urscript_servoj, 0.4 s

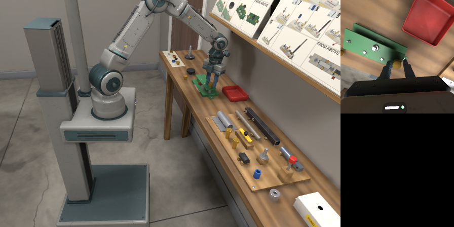R joints -38 35 -27 95 18 55 143, 565 176 72, -1 0 -100, 67 -75 0, 32. Torso joints 448. Base. Camera 248 -942 679, 8 81 -58, 100 -6 6
servoj([-0.6650, 0.6111, -0.4633, 1.6585, 0.3215, 0.9552, 2.4978])
rq_move(180)
set_torso([0.448])
set_base([0.000, 0.000, 0.0000])

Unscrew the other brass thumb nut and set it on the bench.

servoj([-0.7399, 0.6364, -0.5672, 1.6539, 0.3883, 0.9770, 2.8787])
set_base([0.000, 0.000, 0.0001])
